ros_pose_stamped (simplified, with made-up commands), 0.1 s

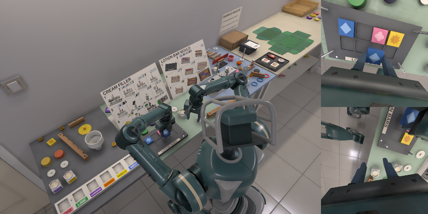R 337 -121 167, 0 0 -100, 87 49 0, 48. L 412 27 76, 0 0 -100, -1 -100 0, 43. Base. Camera -143 440 1056, 56 -39 -73, -61 -79 -5
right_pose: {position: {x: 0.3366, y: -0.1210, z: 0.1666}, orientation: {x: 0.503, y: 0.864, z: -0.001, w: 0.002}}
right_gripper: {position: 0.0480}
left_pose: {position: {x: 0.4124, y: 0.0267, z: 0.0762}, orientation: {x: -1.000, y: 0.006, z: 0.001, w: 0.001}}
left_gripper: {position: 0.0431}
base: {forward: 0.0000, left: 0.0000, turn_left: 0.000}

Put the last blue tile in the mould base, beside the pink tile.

right_pose: {position: {x: 0.3365, y: -0.1210, z: 0.1665}, orientation: {x: 0.503, y: 0.864, z: -0.001, w: 0.001}}
left_pose: {position: {x: 0.4110, y: 0.0225, z: 0.0562}, orientation: {x: -1.000, y: -0.002, z: 0.001, w: 0.000}}
left_gripper: {position: 0.0342}
